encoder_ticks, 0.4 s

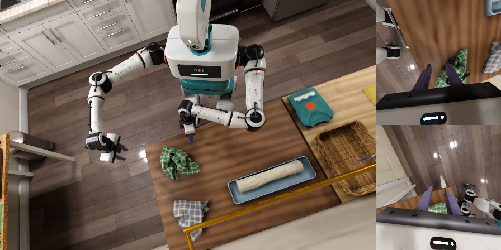R joints 103 47 -98 69 97 -95 -69, 556 -364 984, 0 0 -100, -100 0 0, 40. L joints 86 8 -87 106 72 -95 27, 403 -36 910, 26 0 -97, 91 34 24, 45. Torso joints 340. Base. Camera 695 147 1976, -32 -18 -93, -16 98 -14
3221,2583,937,2831,3157,968,1267,40,3022,2137,1060,3254,2864,962,2352,45,340,0,0,2048

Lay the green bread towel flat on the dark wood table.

3221,2584,937,2831,3157,968,1267,40,2940,2223,1083,3291,2765,1132,2343,42,340,0,0,2048
